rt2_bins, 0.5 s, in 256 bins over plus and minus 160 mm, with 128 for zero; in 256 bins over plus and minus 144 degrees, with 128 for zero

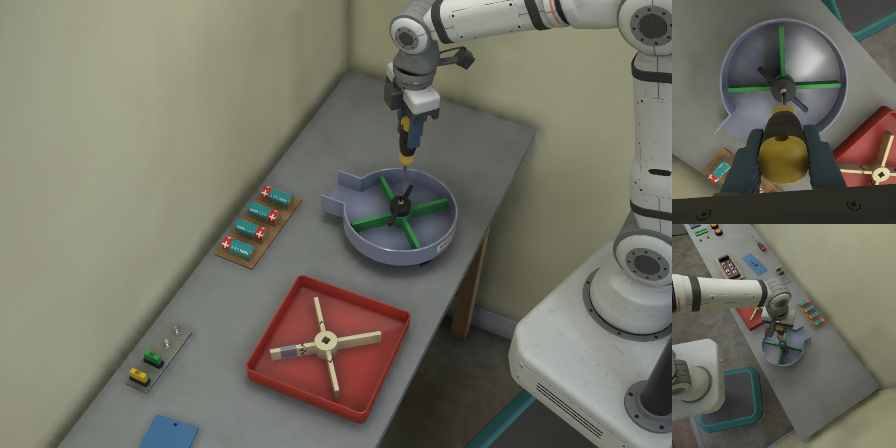R 489 110 267, 0 0 -100, -92 39 0, 31. Base. Camera -209 954 1268, 48 -46 -75, -69 -72 0

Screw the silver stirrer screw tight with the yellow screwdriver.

0 132 129 128 128 128 185 253 128 128 128
